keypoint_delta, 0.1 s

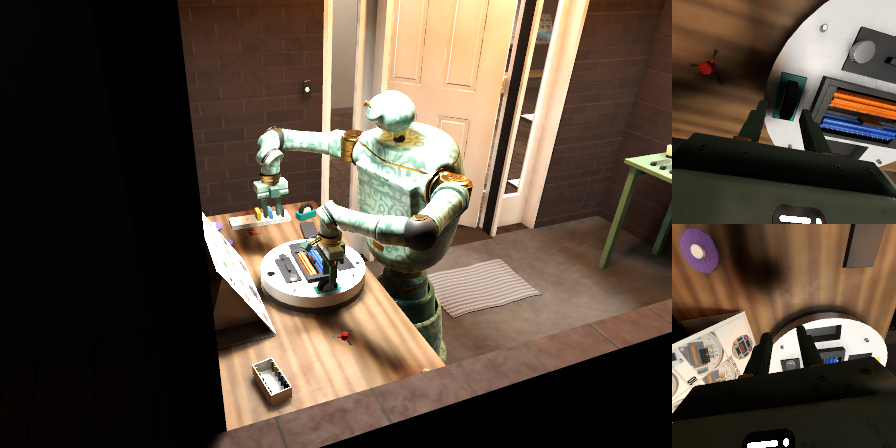R -204 841 1584, 0 100 -1, 90 1 44, 34. L 3 901 1295, 0 100 0, -37 0 93, 46. Base. Camera 1022, 1 49 87, 100 -3 0

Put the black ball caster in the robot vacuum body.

R500500500 L523474471501501500501500500
